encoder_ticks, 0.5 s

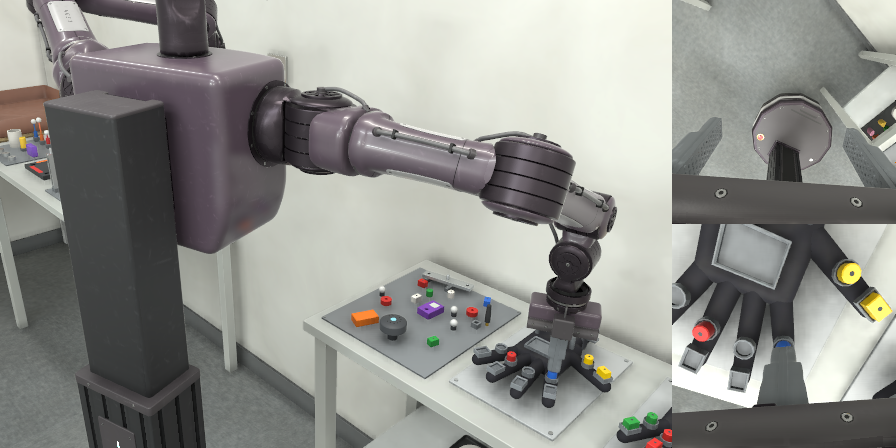R joints 86 99 -112 94 -64 -1 75, 301 -561 80, 0 0 -100, 18 -98 0, 0. L joints 146 53 -140 117 -76 27 166, 424 286 315, 0 0 -100, 39 -92 0, 110. Torso joints 799. Base. Camera -679 -684 747, 79 45 -41, 50 -87 1
3028,3169,775,3121,1319,2036,2899,0,3713,2657,459,3378,1184,2352,3932,110,799,0,0,2048

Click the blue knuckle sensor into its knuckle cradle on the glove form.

3004,3139,746,3094,1371,2047,2903,0,3708,2648,462,3372,1187,2354,3935,110,799,0,0,2048
